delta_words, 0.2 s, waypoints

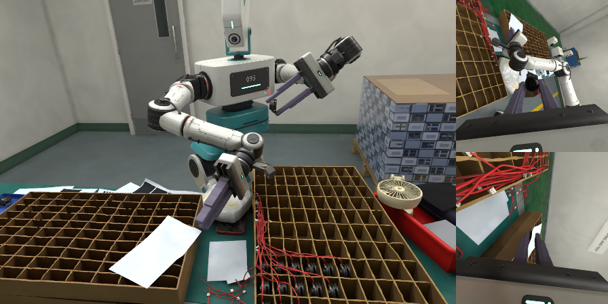R -84 433 574, -51 40 -76, -22 -92 -33, 16. L 122 242 854, -83 54 -14, -56 -81 18, 35. Camera 554, -2 41 91, 100 6 0

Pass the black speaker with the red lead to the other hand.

R left 3 down 4 near 7 tipaway 0 L right 0 tipaway 0 close 6
